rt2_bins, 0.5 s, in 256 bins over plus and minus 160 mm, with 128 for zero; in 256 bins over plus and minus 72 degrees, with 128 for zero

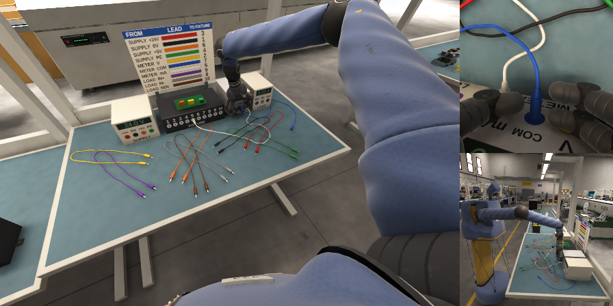R 949 -308 50, 10 -25 -96, -17 95 -27, 23, tips 0 -24 159, 15 22 160, -15 23 160. Base. Head -15 48. Camera 134 -26 645, 64 -17 -75, -26 -97 0

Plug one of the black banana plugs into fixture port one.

0 107 142 155 129 129 140 217 128 128 128 128 128 128 128 125 128 128 128 128 128 128
